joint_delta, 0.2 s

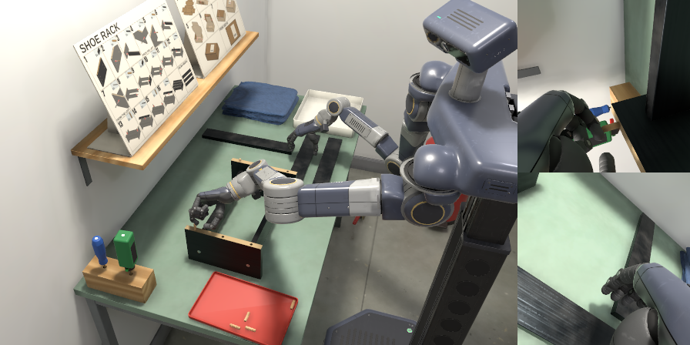R joints 71 22 -40 88 33 -73 -29, 466 -428 69, 0 0 -100, 100 -1 0, 80, tips 15 -1 124, 21 94 125, 4 95 125, -13 95 122, -28 96 107. L joints 7 80 -115 63 27 -83 48, 643 168 159, 15 83 -54, -98 18 0, 6, tips 18 -32 107, 18 -63 108, 6 -43 74, -10 -40 66, -22 -39 60. Torso joints 642. Base. Camera 206 1004 1093, 23 -75 -62, -95 -30 0

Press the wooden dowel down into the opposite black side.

R497503500497500501503501t500500500m500499500r500500500l500500500 L493486497485499510500501t500500500i500500500m500500500r500500500l500500500 B500500500
